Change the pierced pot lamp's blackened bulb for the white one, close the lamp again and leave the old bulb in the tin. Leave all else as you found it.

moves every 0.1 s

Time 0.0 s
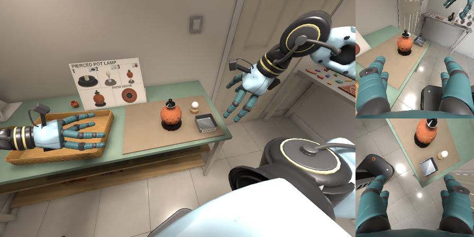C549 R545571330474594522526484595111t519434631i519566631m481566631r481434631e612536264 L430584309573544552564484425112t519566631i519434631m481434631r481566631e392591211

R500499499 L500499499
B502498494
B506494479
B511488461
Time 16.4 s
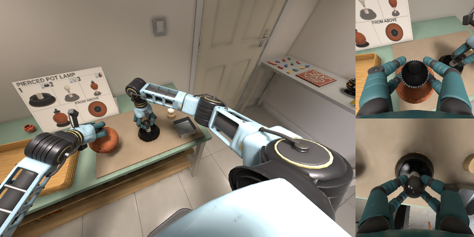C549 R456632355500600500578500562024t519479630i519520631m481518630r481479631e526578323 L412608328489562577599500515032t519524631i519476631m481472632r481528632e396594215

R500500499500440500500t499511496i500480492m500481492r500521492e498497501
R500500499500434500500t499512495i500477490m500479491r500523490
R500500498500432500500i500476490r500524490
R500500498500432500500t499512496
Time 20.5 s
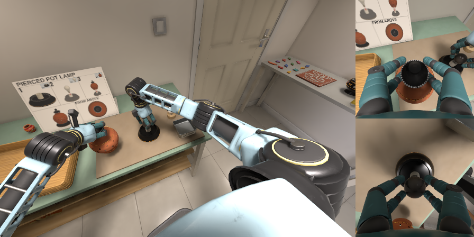C549 R456632355500600500568500426036t519473631i519526631m481526631r481474631e525582321 L412608328489562577599500515032t519524631i519476631m481472632r481528632e396594215

R501500499500568500500
R501499499500568500500
R501499498500569500500
R501499499500569500500e496502497
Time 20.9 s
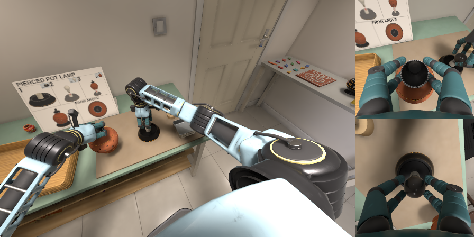C549 R456632355500600500494500400036t519473631i519526631m481526631r481473631e524585319 L412608328489562577599500515032t519524631i519476631m481472632r481528632e396594215

R501499499500569500500
R501499499500568500500e498498500
R501499499500568500500
R501499499500568500500e499497502
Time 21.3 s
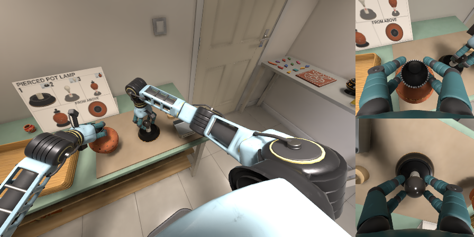C549 R456632355500600500424500435036t519473631i519526631m481526631r481473631e523586318 L412608328489562577599500515032t519524631i519476631m481472632r481528632e396595215

R501499499500569500500
R501499499500569500500
R501499499500569500500
R501499498500556500500
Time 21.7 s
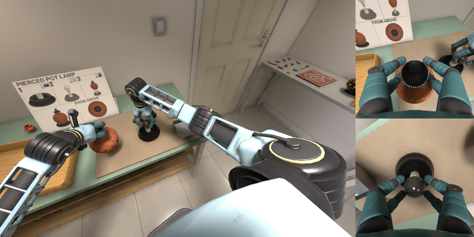C549 R456632355500600500401500510036t519473631i519526631m481526631r481473631e522587317 L412608328489562577599500515032t519524631i519476631m481472632r481528632e396594215

R501499499500535500500
hold
hold
hold
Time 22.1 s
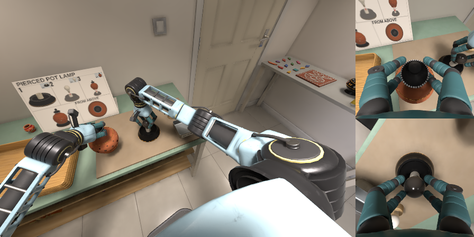C549 R456632355500600500405500531036t519473631i519526631m481526631r481473631e522587317 L412608328489562577599500515032t519524631i519476631m481472632r481528632e396594215

hold
Rt500504500i500495500m500496500r500505500
hold
Rt500505500m500496500
Rt500504500i500496500m500496500r500505500
Rt500504500i500495500m500496500r500505500
Rt500499500i500501500m500496500r500499500
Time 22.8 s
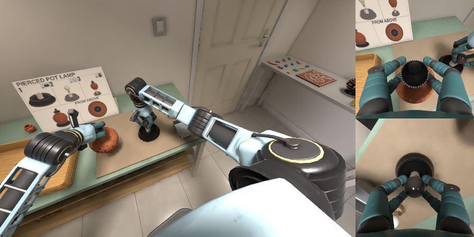C549 R456632355500600500405500531027t519479631i519522631m481522631r481479631e522587317 L412608328489562577599500515032t519524631i519476631m481472632r481528632e396594215

Rt500503499i500495498m500496499r500505498
Rt500510497i500485495m500487496r500515495
Rt500515495i500478492m500480493r500522492
Rt500511496i500483494m500485494r500517494
R501499499500488500500
R501499499500467500500
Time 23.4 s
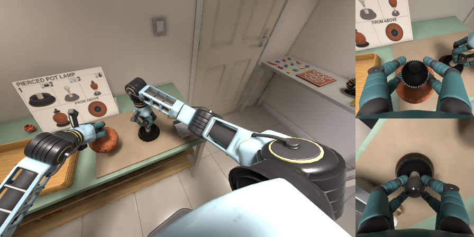C549 R456632355500600500403500524023t519480630i519520631m481519630r481480631e522587317 L412608328489562577599500515032t519524631i519476631m481472632r481528632e396594215

R501499499500447500500
R501498499500436500500t499510497i500483494m500484495r500518494
R501498499500432500500t499512496i500480492m500482493r500520492
R501498499500431500500t499514495i500478491m500480492r500522491
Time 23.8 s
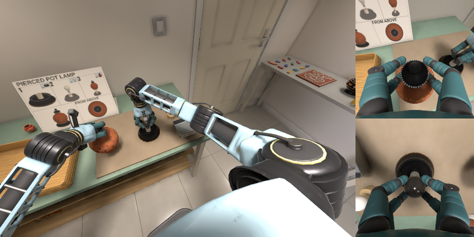C549 R456632355500600500412500453023t519480630i519520631m481519630r481480631e523585319 L412608328489562577599500515032t519524631i519476631m481472632r481528632e396594215

R501498499500431500500i500477490m500478491r500523490
R501498499500431500500t500514495
R501498499500431500500
R501498499500431500500e500494503
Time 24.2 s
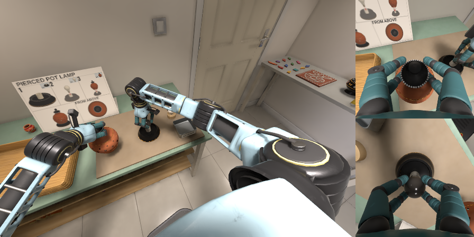C549 R456632355500600500473500404022t519481630i519520630m481519630r481481631e525582321 L412608328489562577599500515032t519524631i519476631m481472632r481528632e396594215

R501498499500431500500
R501499499500431500500
R501499499500432500500
R501498499500432500500
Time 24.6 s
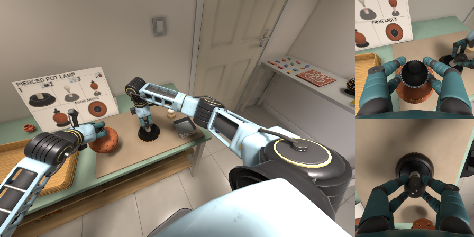C549 R456631355500600500551500414022t519481630i519520630m481519630r481481631e526580322 L412607328489562577599500515032t519524631i519476631m481472632r481528632e396594215

R501498499500431500500
R501498499500431500500
R501498499500431500500
R501498499500431500500
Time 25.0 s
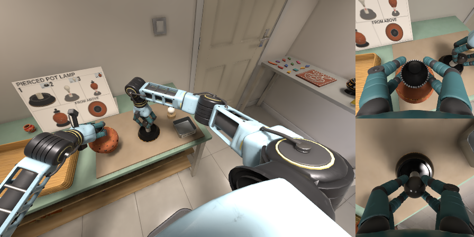C549 R456631355500600500598500478022t519481630i519520630m481519630r481481631e526577324 L412607328489562577599500515032t519524631i519476631m481472632r481528632e396594215

R501498499500431500500
R501498499500431500500
R501498499500432501500
R501498499500432501500e499497501
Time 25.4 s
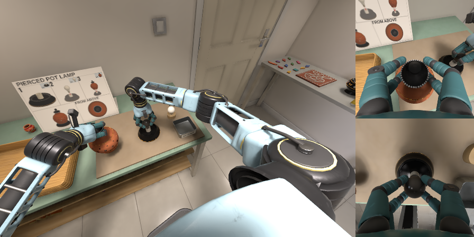C549 R456631355500600500583500555022t519481630i519520630m481519630r481481631e527574325 L412607328489562577599500515032t519524631i519476631m481472632r481528632e396594215

R501498499500431500500
R501498499500431500500
R501498499500431500500
R501498499500431500500
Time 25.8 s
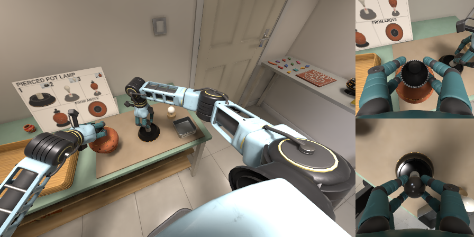C549 R456631355500600500518500598022t519481630i519520630m481519630r481481631e527573325 L412608328489562577599500515032t519524631i519476631m481472632r481528632e396594215

R501498499500431500500
R501498499500431500500
R501498499500431500500
R501498499500431500500
